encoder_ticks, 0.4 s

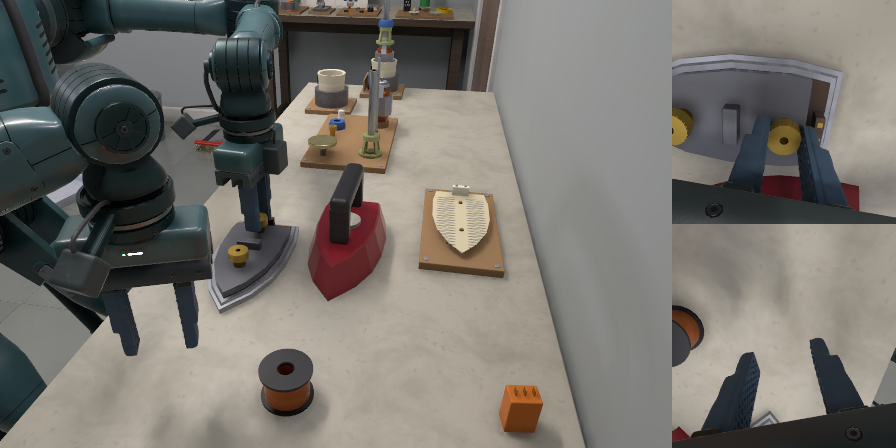R joints 66 54 -59 108 -100 105 116, 441 -267 75, 0 0 -100, -93 -37 0, 42. L joints 85 15 -89 93 -95 90 -110, 441 5 44, 1 1 -100, 12 99 1, 24. Torso joints 266. Base. Camera 663 -575 401, -16 84 -51, 98 19 0
2796,2666,1381,3272,910,3237,3373,42,3019,2223,1030,3104,962,3070,800,24,266,0,0,2048

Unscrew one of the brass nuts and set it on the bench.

2796,2666,1381,3272,910,3237,3373,42,3006,2224,1048,3105,951,3085,1375,0,266,0,0,2048
